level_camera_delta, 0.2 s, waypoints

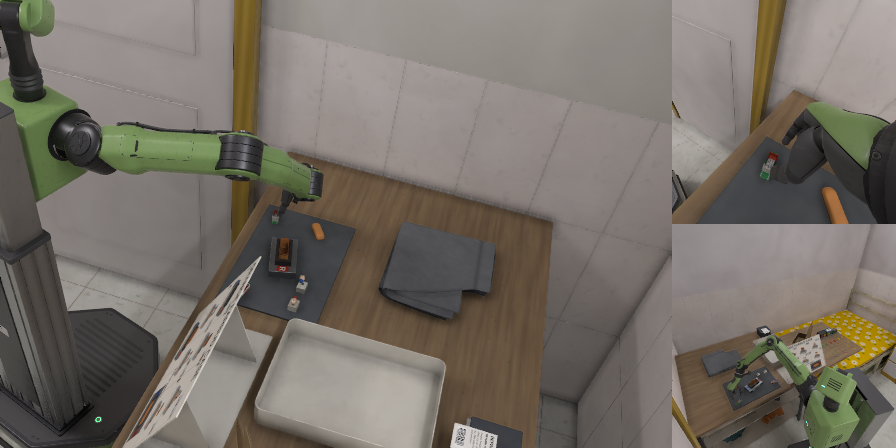R -10 1250 1431, -31 95 6, 11 -3 99, 23, tips 15 20 125, 15 74 125, 6 43 74, -10 40 65. Camera 1312, 7 67 74, 99 -11 0

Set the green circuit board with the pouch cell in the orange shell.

R498502500500500500499t500500500i500500500m500500499r500500499
